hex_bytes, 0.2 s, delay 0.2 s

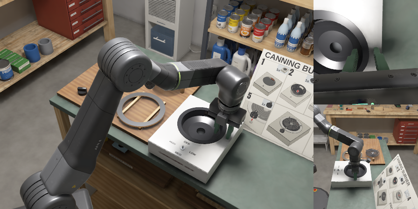R 233 880 776, -1 100 0, 82 0 -57, 34. Base. Camera 964, 1 70 72, 100 -1 0

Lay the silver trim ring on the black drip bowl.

7E976A6CB8008008009F0800800800
